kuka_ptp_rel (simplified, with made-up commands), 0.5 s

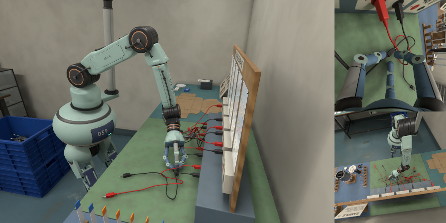R joints -19 51 108 82 -49 41, 527 1 26, 47 -60 -65, -48 -79 38, 22, tips 0 -19 146, 16 10 146, -16 10 146. Torso joints 283. Base. Camera 860 -543 556, -52 75 -40, 82 57 -1

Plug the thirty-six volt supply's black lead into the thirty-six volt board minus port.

PTP_REL {A1 1.99, A2 0.75, A3 -1.43, A4 -1.36, A5 0.82, A6 -0.74}
GRIP(15.5)
SET_thumb({thumb_x 0.0, thumb_y 2.9, thumb_z -0.3})
SET_index({index_x -2.9, index_y -2.2, index_z -0.1})
SET_middle({middle_x 4.0, middle_y -1.9, middle_z -0.1})
